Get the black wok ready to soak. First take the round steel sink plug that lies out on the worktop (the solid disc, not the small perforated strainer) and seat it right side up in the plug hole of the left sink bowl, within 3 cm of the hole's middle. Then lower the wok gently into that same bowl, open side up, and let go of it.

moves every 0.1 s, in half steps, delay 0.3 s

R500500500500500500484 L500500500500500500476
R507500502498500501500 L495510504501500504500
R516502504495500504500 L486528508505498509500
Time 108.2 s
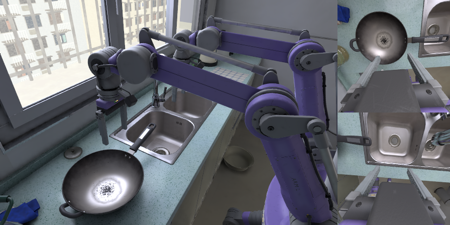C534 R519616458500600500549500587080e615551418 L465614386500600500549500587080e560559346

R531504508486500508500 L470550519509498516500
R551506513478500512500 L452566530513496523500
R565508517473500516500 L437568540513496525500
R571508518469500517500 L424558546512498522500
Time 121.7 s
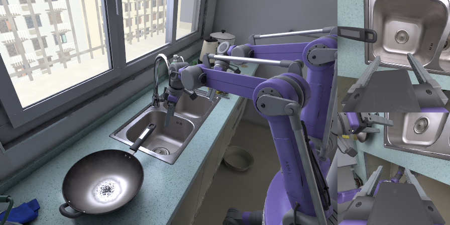C534 R556621466468574441536567565064e628548419 L510643450488599502527501596079e573558361

R412538444471500516500 L478442415497510497500
R412538444471502516500 L471448412497508497500
R412538444471502516500 L465456412499508496500
R413538441473500516500 L460464409499508496500
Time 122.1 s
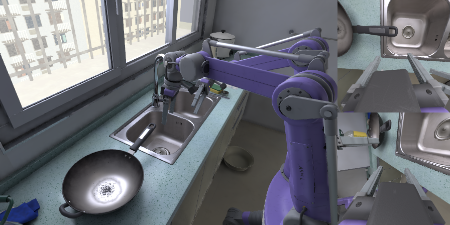C534 R538630454460557428528582550064e620552427 L508627433492600502534500594080e578552350

R413538441475500515500 L456468408497506497500
R416534438480502512500 L453472407497506497500
R419530433488502508500 L453472405499506496500
R424526430493500504500 L455472405499506496500
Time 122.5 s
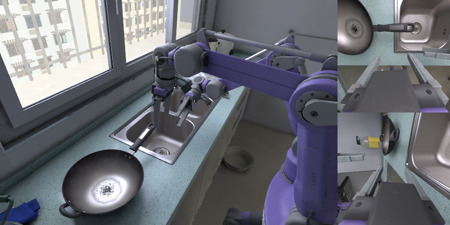C534 R517639440454533417516594529064e606561435 L500616412495600502541500591080e581549342

R431520432 L455474407498506499500
R451514451 L459478418498506499500
R472508473 L464480431498504499500
R486504487 L476484451
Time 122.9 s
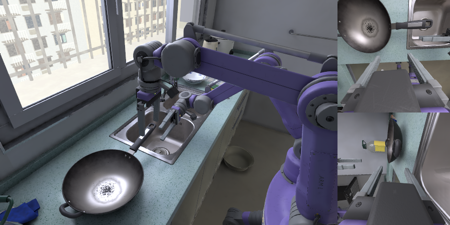C534 R499646426452521414510598518064e594570436 L490609391499600501545500589080e581548339

R494502493 L486492471500502500500
L494496487
R500502500
L500500500
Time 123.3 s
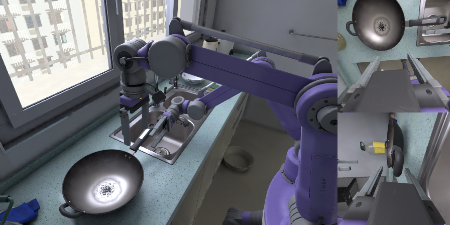C534 R492648418452520414510598518064e590573434 L483605377500600500548500588080e579549338

R500500500
R498500501
R492500502
R481500505
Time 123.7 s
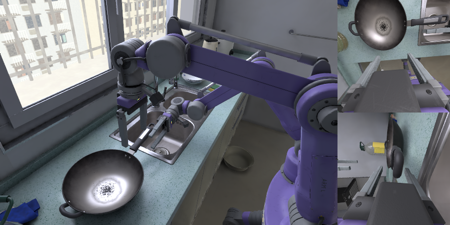C534 R491648418452520415510598518064e590573434 L482605375500600501549500587080e579549338

R466502512
R454502515
R458502512
R471500508
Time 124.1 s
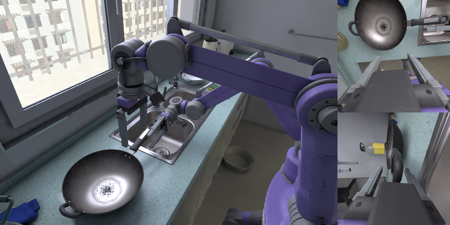C534 R488648418452521415510598518064e589574434 L482605375500600500548500587080e579549338

R487500504
hold
hold
R500500500500502500460
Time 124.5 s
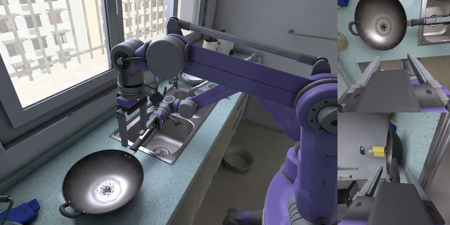C534 R481648421452521414510598518064e585579436 L482605375500600500548500587080e579549338

R500500500500502500460
R500500500500500500460
R500500500500500500460
R500500500500500500464
hold
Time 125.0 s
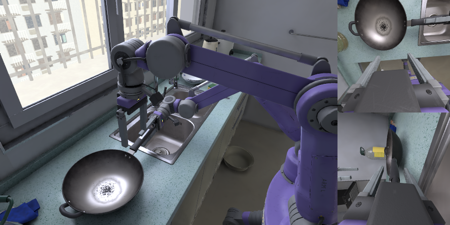C534 R481648421452521415510598518057e585579436 L482605375500600500548500587080e579549338

hold
hold
hold
hold
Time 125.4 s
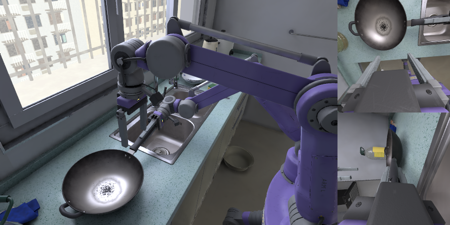C534 R481649421452521415510598518020e585579436 L482605375500600500548500587080e579549338

R504496499
R510490497502504499500
R518482497502508499500
R526472497502514499500
R534460495503516497500
R537448492505518495500
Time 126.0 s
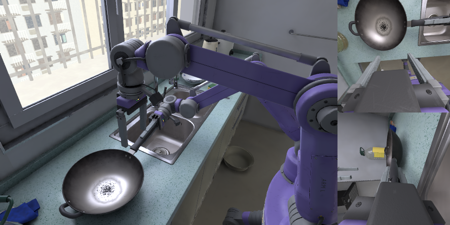C534 R482647420450522416511598519020e586577435 L482605375500600500548500587080e579549338

R542432493503520495500
R540420495503520495500
R538412496504520493500
R534410495506520492500
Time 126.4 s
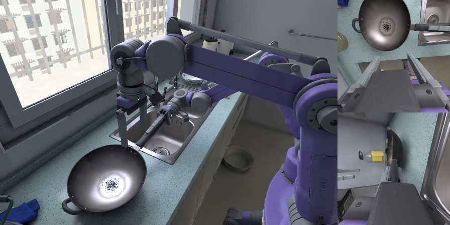C534 R489639419441531425519595524021e597564429 L482605375500600500548500587080e579549338

R527420492505518495500
R519434495501514496500
R512454497498508501500
R506472498495504504500
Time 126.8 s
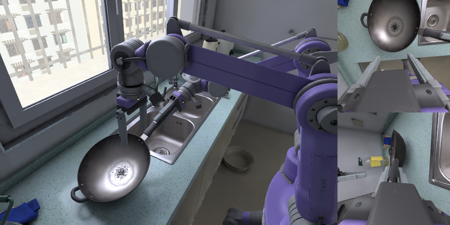C534 R497622419434545440533589531025e619550418 L482605375500600500548500587080e579549338

R503484497
hold
R499494498
hold
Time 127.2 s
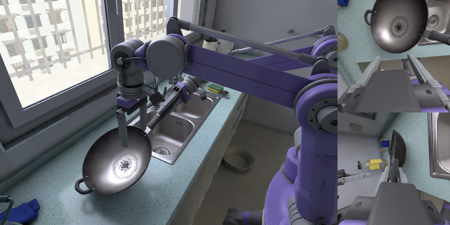C534 R499614418433552446541586532025e630546412 L482605375500600500548500587080e579549338

R500494500
R508494506494502508500
R516494519
R529492538494506508500
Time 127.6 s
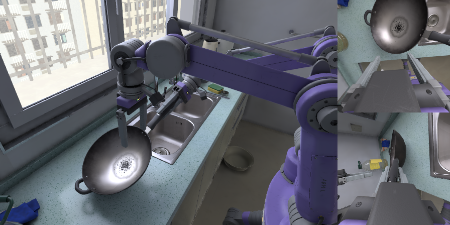C534 R499614418433551446540586532025e630546412 L482605375500600500548500587080e579549338

R540492553494508508500
R550492567496510507500
R556492576495510505500
R559492579495512505500
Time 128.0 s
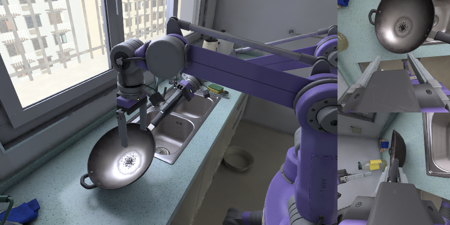C534 R504614424432552448542586531025e632546412 L482605375500600501548500587080e579549338

R559492579496512507500
R559492579496512507500
R557492580496512507500
R557492580496512507500
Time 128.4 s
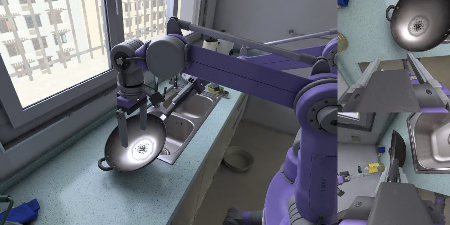C534 R516614440430554454546584528025e636545409 L482605375500600501548500587080e579549338

R557492580496512507500
R557492580498512507500
R555492580498512507500
R552498575498512507500
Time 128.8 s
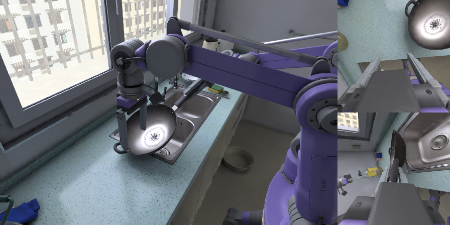C534 R529613458427555460549584525024e637545407 L482605375500600501548500587080e579549338

R548504570496510507500
R541518557496510507500
R532530547496508509500
R522546533
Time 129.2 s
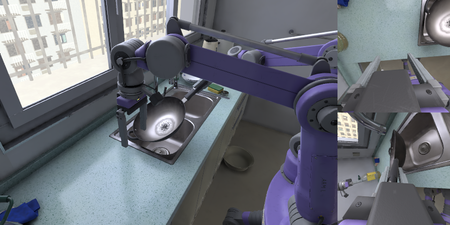C534 R540613474425557467553582522024e635545408 L482605375500600501548500587080e579549338

R515556523496502509500
R509570510496502509500
R502580501495502512500
R499586496
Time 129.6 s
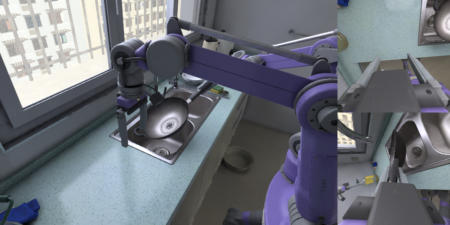C534 R547622484423557470553582519024e632546414 L482605375500600501548500587080e579549338

R498588494
R498586494496500509500
R497578497495500512500
R497566497496500514500
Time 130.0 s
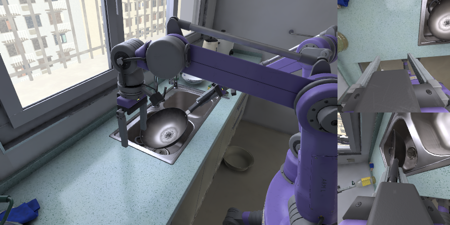C534 R547638485422555471552583518024e628549424 L482605375500600501548500587080e579549338

R497554497
R498540499495500512500
R498528499
R498518499495498512500
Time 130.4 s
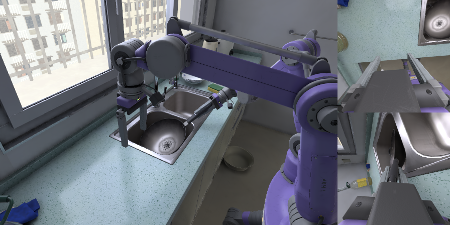C534 R546657484421553471551585517024e622555437 L482605375500600500548500587080e579549338

R498512499
R498504501498500507500
R500498500499502504500
R500498500500500500500
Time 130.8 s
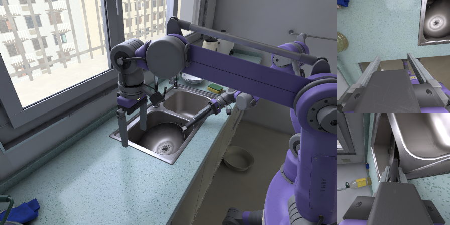C534 R546665484419551470548586516023e618560444 L482605375500600500548500587080e579549338

R500498500501500498500
R500498500502500499500
R500498500501500502500
hold
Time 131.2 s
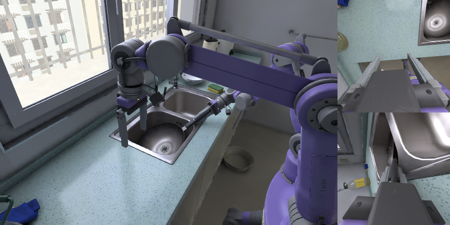C534 R546666484421553470550585517021e618560444 L482605375500600500548500587080e579549338

hold
R498500501501500498516
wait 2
R500502500
hold
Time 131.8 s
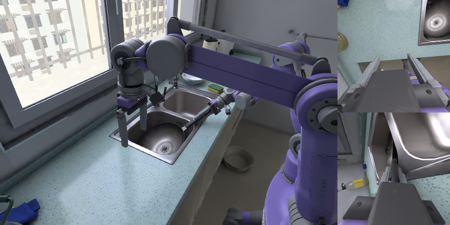C534 R546666484421554471551584518020e618559443 L482605375500600500548500587080e579549338

hold
R502506499
R500504500
R502500499
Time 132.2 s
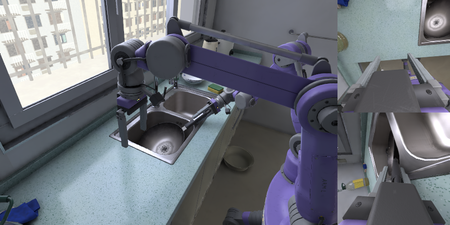C534 R545665484421554471551584518034e618559442 L482605375500600501548500587080e579549338

R507494502
R521484507
R539472514
R555462518500500500524
R564454522
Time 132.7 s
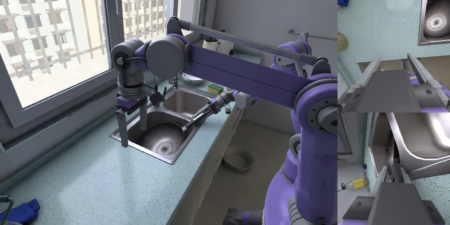C534 R546664484422555471552584519036e619558442 L482605375500600500548500587080e579549338

R569448524
R574442527
R572444526
R562452522
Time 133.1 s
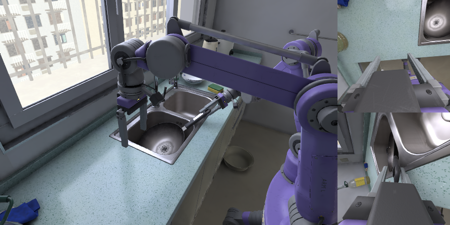C534 R556657487422555471552583518036e624554438 L482605375500600500548500587080e579549338

R546466516
R530478510
R516488506
hold
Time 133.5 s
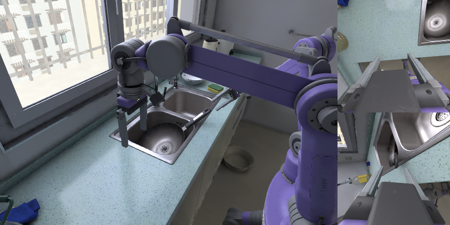C534 R571645493422555471552583519060e630551432 L482605375500600501548500587080e579549338

hold
R500500500
hold
hold
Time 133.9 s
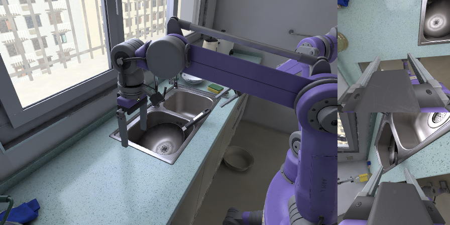C534 R576642494422555471552583519060e631550431 L482605375500600500548500587080e579549338

hold
hold
hold
hold
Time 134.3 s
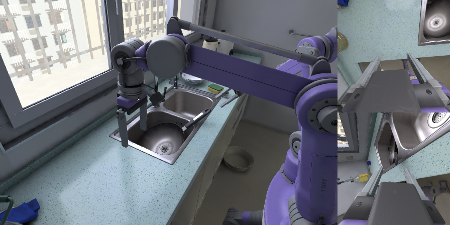C534 R576642494422555471552583519060e631550431 L482605375500600500548500587080e579549338

hold
hold
hold
hold
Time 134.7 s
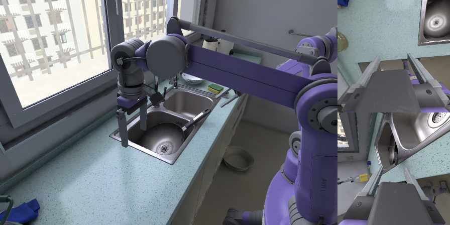C534 R576642494422555471552583518060e631550431 L482605375500600500548500587080e579549338

done
